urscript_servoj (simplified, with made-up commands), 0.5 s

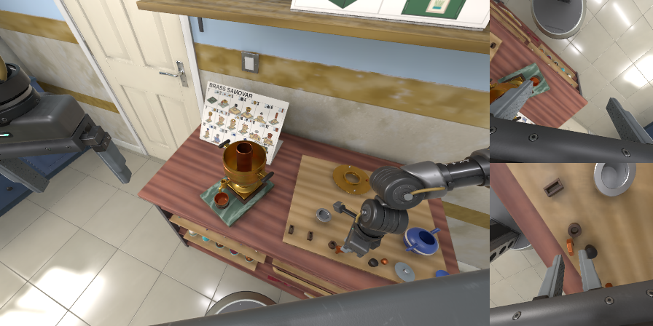R joints 82 60 -125 136 -61 -32 -66, 278 -358 898, -1 0 -100, 72 -70 -1, 23. L joints 143 36 -95 138 -73 48 -162, 325 207 1302, 0 0 -100, 0 100 0, 110. Torso joints 845. Camera 126 -11 1536, 64 -9 -77, -13 -99 0
right: servoj([1.4361, 1.0438, -2.1894, 2.3819, -1.0626, -0.5553, -1.1594])
right: rq_move(202)
left: servoj([2.4923, 0.6286, -1.6604, 2.4077, -1.2659, 0.8299, -2.8335])
left: rq_move(0)
set_torso([0.845])

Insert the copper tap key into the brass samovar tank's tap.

right: servoj([1.3455, 1.0107, -2.1824, 2.3040, -1.0003, -0.5999, -1.2381])
left: servoj([2.4931, 0.6280, -1.6593, 2.4087, -1.2649, 0.8307, -2.8308])
